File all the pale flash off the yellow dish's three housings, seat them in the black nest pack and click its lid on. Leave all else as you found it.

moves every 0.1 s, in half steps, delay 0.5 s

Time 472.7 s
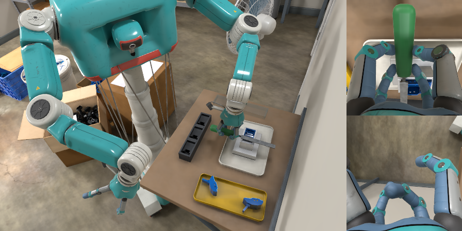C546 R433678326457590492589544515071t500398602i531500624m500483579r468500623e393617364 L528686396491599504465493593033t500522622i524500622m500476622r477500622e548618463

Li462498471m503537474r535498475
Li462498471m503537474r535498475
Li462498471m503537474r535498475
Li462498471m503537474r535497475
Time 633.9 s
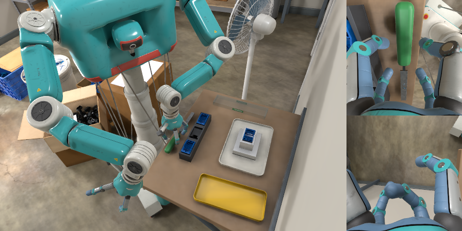C546 R435679329454588492587547515071t500398603i531500624m500483579r469500623e394617362 L475701404500600500404500472062t500538624i538500624m500463623r463500623e523635456

hold
Lt500495500i495500500m500505500r504500500
Lt500494500i494500500r505500500
Lt500494500m500505500r505500500
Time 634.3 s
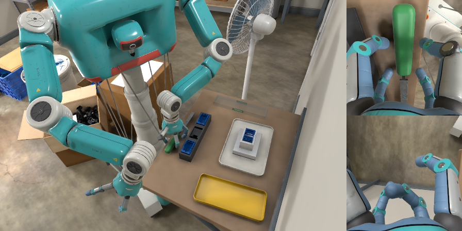C546 R434679329454588492587547515071t500398603i531500624m500483579r469500623e394617362 L475704404500600500404500472062t500538624i538500624m500463623r463500623e522636456

Lt500494500i494500500m500506500r505500500
Lt500494500i494500500m500506500r505500500
Lt500494500i494500500m500506500r505500500
Lt500494500i494500500m500506500r505500500
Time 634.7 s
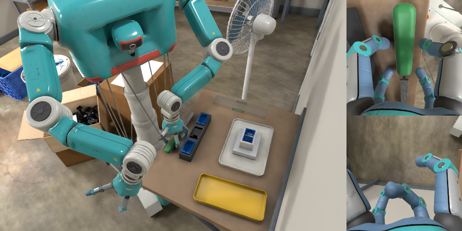C546 R434679329454588492587547515071t500398603i531500624m500483579r469500623e394617362 L475704404500600500404500472055t500534624i535500624m500466623r465500623e522636456

Lt500494500i494500500m500506500r505500500
Lt500499500i499500500m500501500r505500500
Lt500497499i497500499m500503499r502500499
Lt500486494i481500492m500519492r517500493
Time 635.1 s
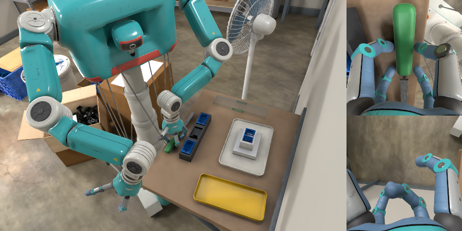C546 R434679329454588492587547515071t500398603i531500624m500483579r469500623e394617362 L475704404500600500404500472042t500527624i528500624m500472623r471500623e522636456

Lt500475487i466500480m500533481r531500482
Lt500469480i459500470m500540471r539500473
Lt500470481i460500471m500539472
Lt500471482i461500472
